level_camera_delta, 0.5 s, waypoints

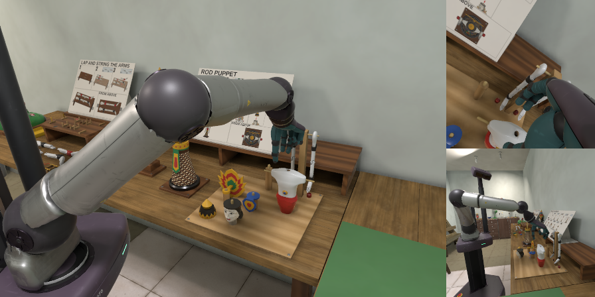R 153 394 812, -6 100 3, 54 1 84, 58, tips 15 11 125, 24 83 126, 6 83 125, -10 40 66, -21 39 59. Base. Camera 592, -2 42 91, 100 4 0

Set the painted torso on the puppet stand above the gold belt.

R524526488500495497501t500500500i500500500m500500500r500500500l501500500
